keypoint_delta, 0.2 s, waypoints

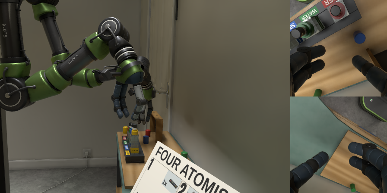R -42 175 750, 0 100 0, -69 0 73, 28, tips 0 -23 145, 12 22 146, -12 22 147. L 6 295 1155, -3 100 -6, 45 7 89, 38, tips 0 28 146, 12 -27 146, -12 -27 146. Base. Camera 1251, 0 16 99, 100 -3 0

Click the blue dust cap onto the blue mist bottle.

R500500500497500503503500497t500500500i500500500m500500500 L505525537495499506514500498t500500500i500500500m500499500 B500500500
